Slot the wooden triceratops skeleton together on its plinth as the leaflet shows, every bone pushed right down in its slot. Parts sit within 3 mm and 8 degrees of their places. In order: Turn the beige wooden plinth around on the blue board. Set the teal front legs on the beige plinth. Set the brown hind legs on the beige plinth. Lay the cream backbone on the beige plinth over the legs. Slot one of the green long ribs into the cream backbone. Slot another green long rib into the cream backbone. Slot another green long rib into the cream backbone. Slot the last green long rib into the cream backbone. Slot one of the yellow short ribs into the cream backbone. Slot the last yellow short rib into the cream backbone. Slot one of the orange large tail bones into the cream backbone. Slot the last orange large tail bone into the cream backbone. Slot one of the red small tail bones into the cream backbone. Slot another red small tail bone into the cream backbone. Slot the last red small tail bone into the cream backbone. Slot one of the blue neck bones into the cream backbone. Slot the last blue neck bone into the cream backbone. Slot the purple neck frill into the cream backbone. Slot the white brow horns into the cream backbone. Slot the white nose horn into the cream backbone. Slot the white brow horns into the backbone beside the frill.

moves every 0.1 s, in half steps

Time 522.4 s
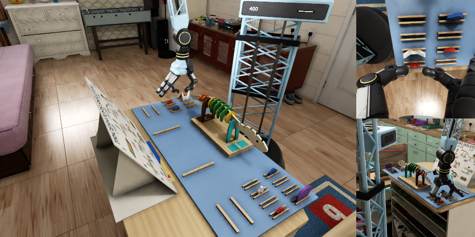C534 R503629509499600492407496462030t500472658i530625657m500525660r470622659e493445520

R502500501500502500500
hold
hold
R499514497
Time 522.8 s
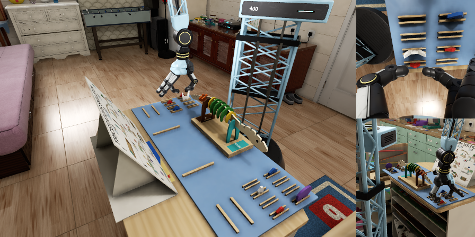C534 R503629509499600492407496463030t500472658i530625657m500525660r470622659e493445520

R499526497
R499530497
R501520498
R501510498
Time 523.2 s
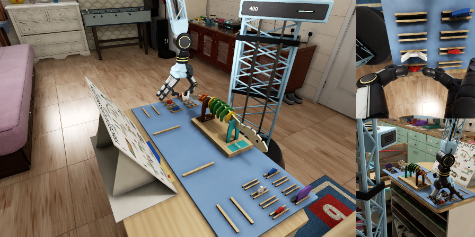C534 R503634509499600492407496463030t500472658i530625657m500525660r470622659e491450520

hold
hold
R502500501t500502500m500498500r500503497
Rt500505500m500495500
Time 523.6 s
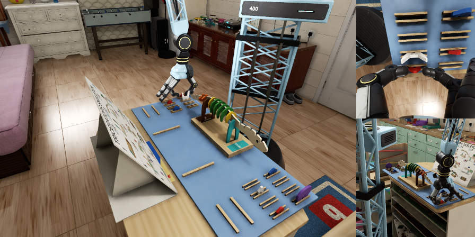C534 R503635509499600492407496463030t500472658i530625657m500525660r470622659e491451519

R500500500
Rt500504500m500495500r500503497
Rt500503500m500495500
Rt500499500i500499501m500498499r500503497
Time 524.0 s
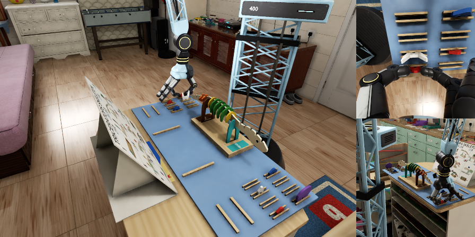C534 R503634509499600492407496463021t500476658i530625657m500521661r470621660e491451519

Rt500501498i500496503m500496497r500500499
Ri500494505r500498502
R500500500t500503498i500493506m500495498r500498502
R500488500t500504499i500492506r500498501
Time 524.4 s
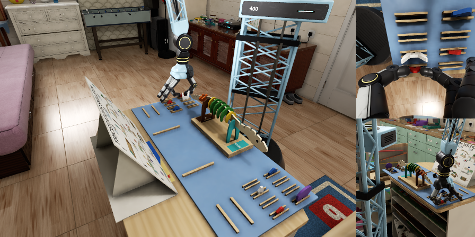C534 R503635509499600492407496463021t500475657i530620661m500520659r470617664e491451519

R501474498i500492506m500494499r500497502
R504456491t500505499i500492506m500493498r500496503
R509442479t500505498i500492505m500492497r500492505
R516430460t500506497i500492505r500492505
